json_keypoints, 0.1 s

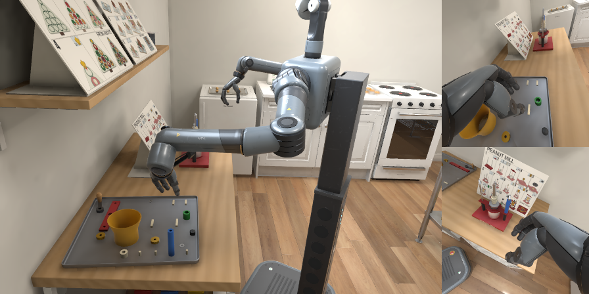R 514 -256 273, -32 13 -94, 83 51 -21, 40, tips 17 18 124, 26 75 125, 6 75 124, -15 75 121. L 331 524 175, -14 -33 -93, -90 43 -1, 35, tips 17 -21 124, 26 -72 124, 6 -72 125, -15 -72 121. Base. Camera -257 1271 739, 44 -81 -40, -87 -49 3
{"right": {"points": [552.1, -271.3, 385.6, 488.9, -270.9, 279.3, 538.9, -240.2, 266.6], "thumb": [16.5, 18.5, 123.8], "index": [26.1, 75.0, 124.5], "middle": [5.6, 74.8, 124.5], "ring": [-15.1, 75.2, 121.2]}, "left": {"points": [348.4, 563.6, 286.6, 306.4, 536.1, 174.3, 355.7, 512.4, 175.0], "thumb": [17.1, -21.1, 124.0], "index": [25.9, -72.3, 124.3], "middle": [5.6, -72.3, 124.8], "ring": [-14.9, -72.4, 121.1]}, "base": [0.0, 0.0, 0.000]}

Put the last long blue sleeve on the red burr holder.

{"right": {"points": [552.0, -271.0, 385.6, 488.8, -270.7, 279.3, 538.7, -240.1, 266.6], "thumb": [16.6, 18.2, 123.9], "index": [26.0, 75.5, 124.7], "middle": [5.6, 74.5, 124.2], "ring": [-15.5, 75.5, 121.2]}, "left": {"points": [319.2, 618.9, 272.3, 277.8, 588.9, 160.2, 329.2, 568.3, 160.4], "thumb": [17.2, -21.2, 124.0], "index": [25.8, -72.4, 124.2], "middle": [5.6, -72.3, 124.5], "ring": [-15.0, -72.6, 121.1]}}
